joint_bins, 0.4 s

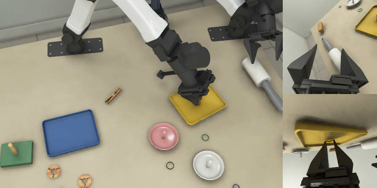R joints 53 23 109 6 89 -1, 348 83 20, 40 55 -73, -81 59 0, 22. L joints -39 -76 170 33 53 112, 278 304 115, 88 -6 -48, -38 -70 -60, 75. Camera 882 -189 961, -52 9 -85, 14 99 2

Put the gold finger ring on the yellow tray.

128 130 129 122 128 128 42 128 128 128 128 128 128 255
